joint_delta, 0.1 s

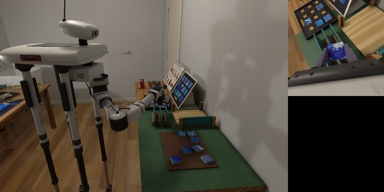R joints 55 84 -85 127 -82 55 -14, 640 206 162, 9 68 -72, 99 -12 0, 49. Torso joints 680. Base. Camera 781 -1004 725, -21 90 -38, 97 22 -2

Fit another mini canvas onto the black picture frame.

R420528483538353461731490 T497 B500500500
